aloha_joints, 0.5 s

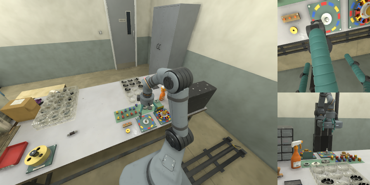R joints 56 -62 15 118 -14 56 -41, 448 -94 243, -1 1 -100, 52 -85 -1, 128. Torso joints 805. Base. Camera 19 137 868, 71 -28 -64, -37 -93 0
[0.970, -1.077, 0.255, 2.056, -0.243, 0.974, -0.708, 1.00, 0.805, 0.000, 0.000, 0.000]

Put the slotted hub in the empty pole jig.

[1.024, -0.973, 0.311, 1.945, -0.285, 1.040, -1.066, 1.00, 0.805, 0.000, 0.000, 0.000]
